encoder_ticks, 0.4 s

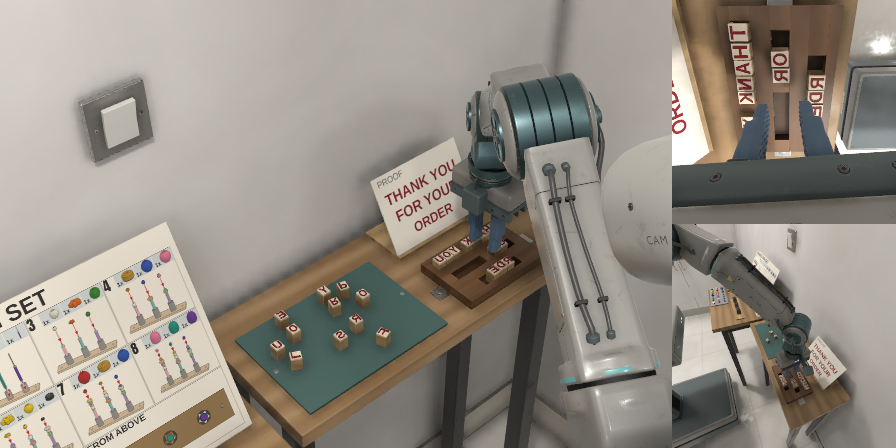R joints 29 53 -10 77 10 52 45, 566 -358 60, 0 0 -100, -100 -6 0, 27. Torso joints 526. Base. Camera -171 533 1056, 59 -48 -64, -65 -76 -3
2378,2648,1929,2918,2167,2636,2556,27,526,0,0,2048

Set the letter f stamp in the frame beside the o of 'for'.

2295,2567,1940,3080,2159,2556,2573,27,526,0,0,2048
